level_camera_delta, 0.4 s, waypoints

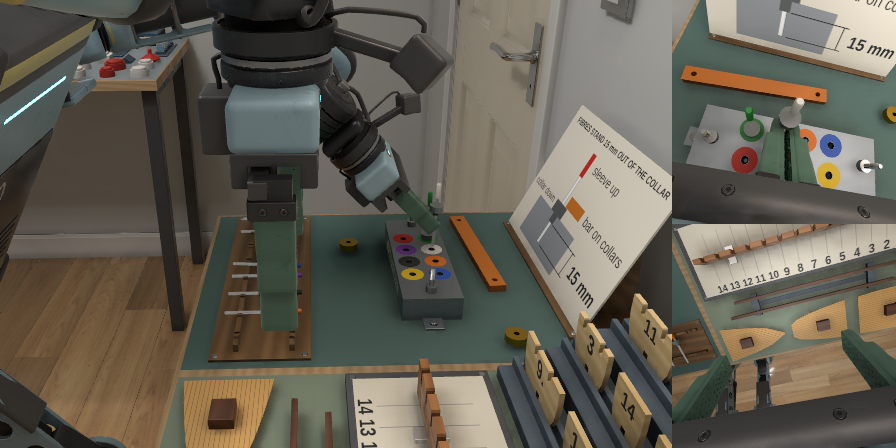R -34 218 389, 0 100 0, 2 0 -100, 110. L 120 391 799, 68 73 2, 4 0 -100, 3. Base. Camera 1303, 0 44 90, 100 0 0

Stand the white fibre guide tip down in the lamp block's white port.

R500500500 L499505499500500500498 B500500500
